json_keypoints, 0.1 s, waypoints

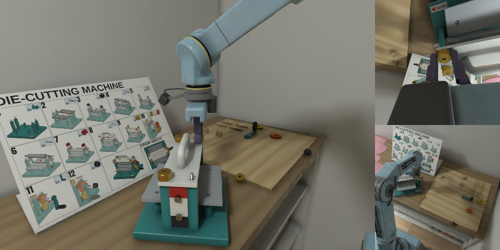R 542 72 144, 0 0 -100, -55 84 0, 24. Base. Camera 226 464 336, 64 -70 -32, -75 -66 -3
{"arm": {"points": [542.2, 71.4, 264.1, 553.9, 53.2, 144.1, 530.0, 89.9, 144.1]}, "base": [0.0, 0.0, 0.000]}

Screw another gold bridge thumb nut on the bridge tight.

{"arm": {"points": [539.0, 69.1, 264.1, 544.6, 50.9, 144.1, 533.0, 87.7, 144.1]}, "base": [0.3, -0.4, 0.001]}
